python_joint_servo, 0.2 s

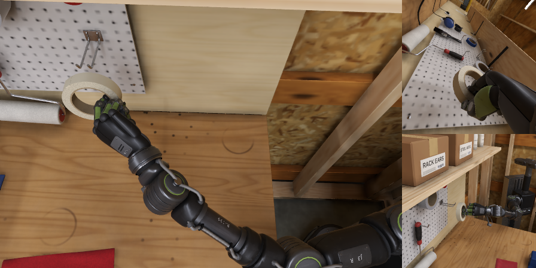R joints 91 21 -121 54 44 -29 -4, 364 -736 264, -63 -76 -15, 61 -61 50, 11, tips 16 38 112, 24 64 113, 5 65 114, -12 48 55, -26 46 51. Torso joints 628. Camera 488 -360 806, -34 -34 -88, -73 69 2
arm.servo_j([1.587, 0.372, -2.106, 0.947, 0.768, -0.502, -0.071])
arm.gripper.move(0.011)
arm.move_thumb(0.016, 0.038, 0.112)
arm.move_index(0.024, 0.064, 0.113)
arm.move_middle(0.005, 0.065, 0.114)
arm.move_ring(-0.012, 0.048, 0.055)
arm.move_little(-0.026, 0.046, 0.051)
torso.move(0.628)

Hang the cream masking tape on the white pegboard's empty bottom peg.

arm.servo_j([1.569, 0.462, -2.187, 0.871, 0.725, -0.452, -0.021])
arm.gripper.move(0.000)
arm.move_thumb(0.021, 0.067, 0.097)
arm.move_index(0.024, 0.050, 0.109)
arm.move_middle(0.005, 0.049, 0.107)
arm.move_ring(-0.012, 0.047, 0.055)
arm.move_little(-0.026, 0.045, 0.051)
